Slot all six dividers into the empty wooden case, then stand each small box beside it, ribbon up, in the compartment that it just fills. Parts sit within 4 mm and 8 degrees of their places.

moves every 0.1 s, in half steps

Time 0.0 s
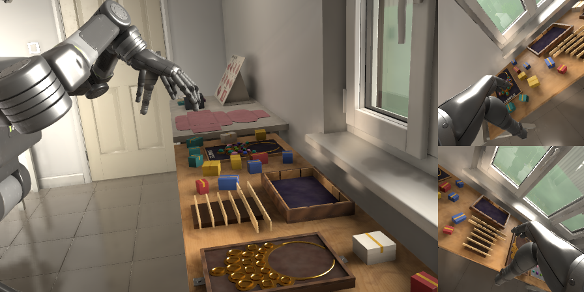C517 R468541481500600500600500506096t515488623i521606624m504606625r487607622l472604602e426518406 L442550587500600500400500494096t515512623i521394624m504394625r488393622l472396602e374540639

R499498498 L499498498
B501501497
B502503488
B505507475
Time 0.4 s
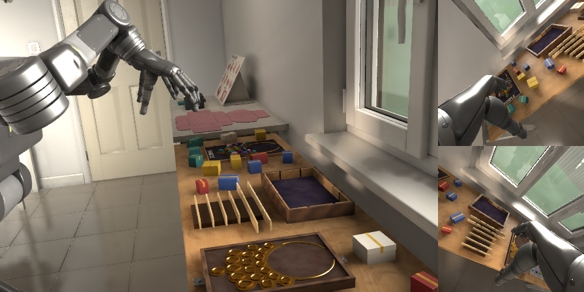C517 R468541479500600500600500504096t515488623i521606624m504606625r487607622l472604602e425518406 L445550585500600500400500496096t515512623i521394624m504394625r488393622l472396602e376540639

B507510462
B510513451
B512516442
B514518435
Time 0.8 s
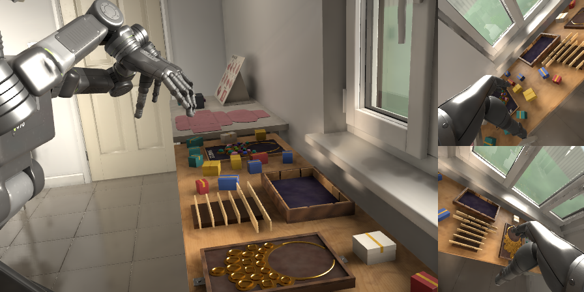C517 R467541468500600500600500491096t515488623i521606624m504606625r487607622l472604602e414518401 L457550577500600500400500509096t515512623i521394624m504394625r488393622l472396602e398540639

B515519429
B516520423
L499498498 B516521422
B516521422
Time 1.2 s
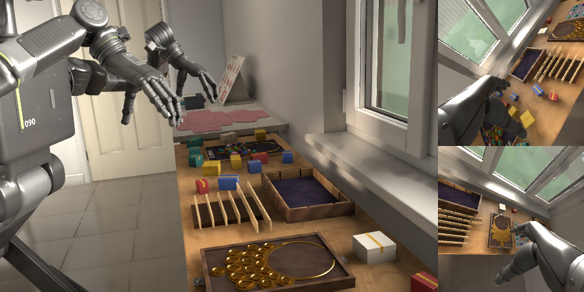C517 R462541449500600500594500467096t515488623i521606624m504606625r487607622l472604602e396518397 L479550557500600500406500533096t515512623i521394624m504394625r488393622l472396602e433540633

B516520424
B515519427
B513517435
B512515443
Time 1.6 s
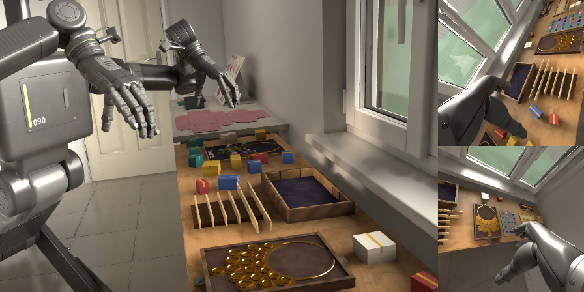C517 R454541434500600500585500448096t515488623i521606624m504606625r487607622l472604602e378518397 L493551536499600500415500552096t515512623i521394624m504394625r488393622l472396602e464540619

B510513453
B507510463
R496498501 B504507475
B502503488
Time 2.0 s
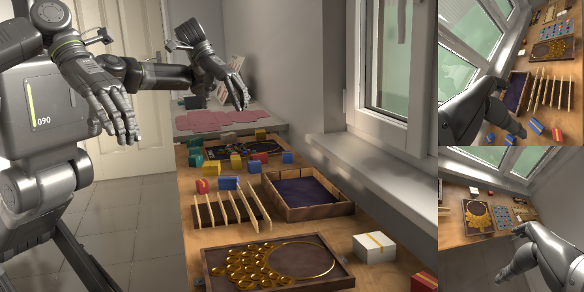C517 R449541428500600500580500440096t515488623i521606624m504606625r487607622l472604602e368518398 L498551525500600500420500560096t515512623i521394624m504394625r488393622l472396602e480540609

hold
hold
hold
hold
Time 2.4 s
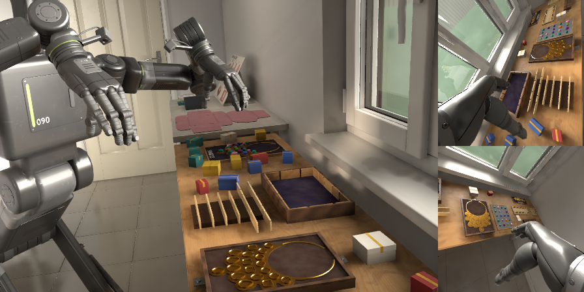C517 R448541427500600500580500440096t515488623i521606624m504606625r487607622l472604602e367518398 L498550525500600500420500560096t515512623i521394624m504394625r488393622l472396602e480540609

hold
R497508500e502508499 L497506500e502512496
R499524498e504526495 L499522498e505532494
R499542498501500502500e508546491 L499542498501500502500e508552491
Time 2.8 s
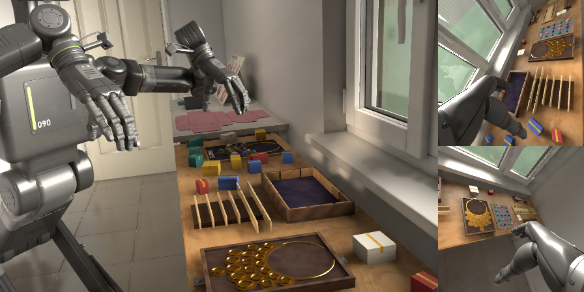C517 R448544427500600500580500440096t515488623i521606624m504606625r487607622l472604602e368520398 L498554525500600500420500560096t515512623i521394624m504394625r488393622l472396602e481542609

R500550497e512554489 L499548498e510558493
R499544498e512552489 L499542498e510554493
R496528501499500498500e510542490 L496530501e510546493
R492506503 L494510502499500498500e506526495
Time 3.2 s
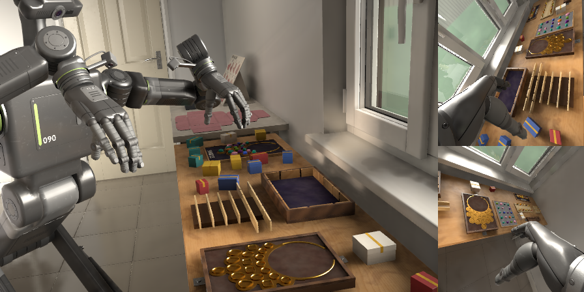C517 R449553427499600500580501440096t515488623i521606624m504606625r487607622l472604602e370531396 L498563525499600500420499560096t515512623i521394624m504394625r488393622l472396602e483553607

L494496502
hold
hold
hold
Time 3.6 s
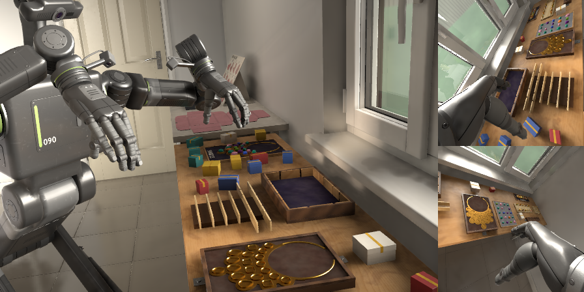C517 R448552428500600500580500440096t515488623i521606624m504606625r487607622l472604602e370531396 L497562525500600500420500560096t515512623i521394624m504394625r488393622l472396602e483554607

hold
hold
Li501500500r500507501l500501501
Li502500500m501500500r500533498l501518507
Li502500500m502500500r501561474l505549500
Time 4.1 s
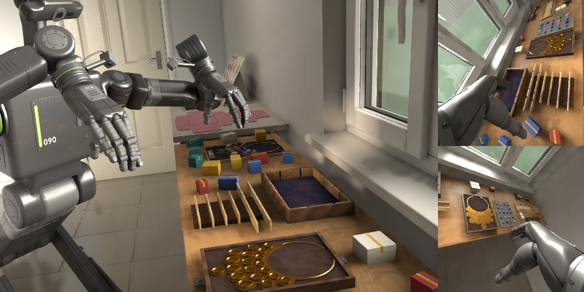C517 R448552427500600500580500440096t515488623i521606624m504606625r487607622l472604602e370531396 L498562525499600500420500560096t515512623i522394624m504394625r488398622l472397603e483554607

Lr502555453l507563474
Lr500530450l505543454
Lr501508473l501516459
Lr501501489l500500480
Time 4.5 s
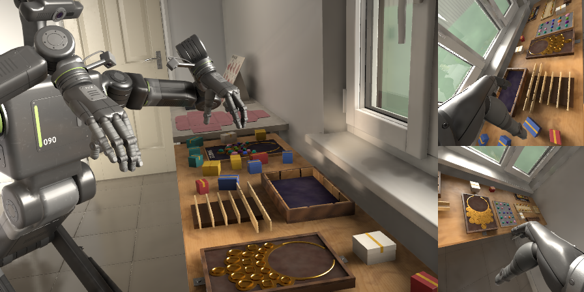C517 R448552427500600500580500440096t515488623i521606624m504606625r487607622l472604602e370531396 L498562525499600500420500560096t515512623i523394624m506394625r489460571l478462566e483554607

Lr501500495l501500497
L499498498500504500500t500495501i501508501m500505500l501500498
L501502494499512498500t500490501i501514501m500511500
L504508492499524498500t500489501i500514501m500512500
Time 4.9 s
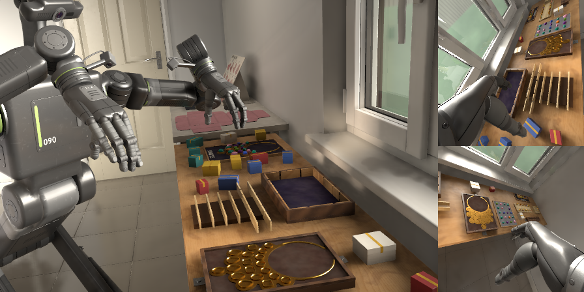C517 R448552427500600500580500440096t515488623i521606624m504606625r487607622l472604602e370531396 L498562524500600500422500563092t515507624i524403626m506399625r490460566l479461561e482554607

L508514487499536498500t500487500i500512500m500512500l500500499
L511516482499546498500t500488500i500511500m500512500
L513520478499556498500t500487500i500511500m500512500
L514520475499560498500t500487500i500511500m500512500
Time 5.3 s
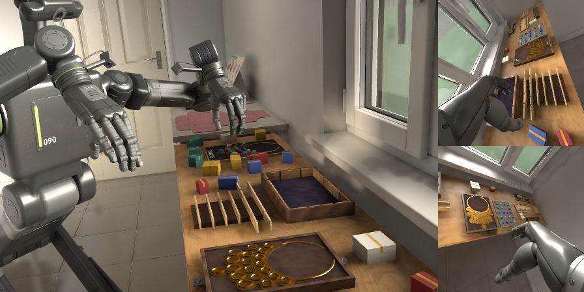C517 R448552427500600500580500440096t515488623i521606624m504606625r487607622l472604602e370531396 L500566521500600499446501584061t515492624i524418626m506415625r490460566l479461560e481556610

L514522475499560498500t500488500i500512500m500512500
L514522475497560500500t500490500i500512500m500512500
L514522475497560500500t500491500i500513500m500512500
L514522475497562500500t500491500i500506500m500512500
